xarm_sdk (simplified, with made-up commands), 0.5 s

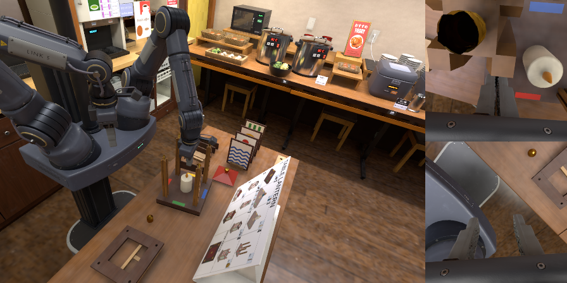R 241 -121 312, 0 1 -100, 76 -66 0, 42. L 400 97 120, -2 9 -100, 19 -98 -9, 3. Base. Camera 733 -510 772, -30 74 -61, 89 45 11
right.set_servo_cartesian([241.3, -120.9, 312.1, -179.9, -0.4, 49.1])
right.set_gripper_position(326)
left.set_servo_cartesian([399.8, 97.4, 120.2, -174.7, 0.2, 10.7])
left.set_gripper_position(22)
base.move(0.0, 0.0, 0.0)

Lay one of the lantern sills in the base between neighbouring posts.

right.set_servo_cartesian([241.4, -120.7, 312.1, -179.9, -0.5, 49.1])
left.set_servo_cartesian([399.8, 97.3, 77.9, -175.1, 0.0, 11.2])
left.set_gripper_position(0)
base.move(0.0, 0.2, 0.0)
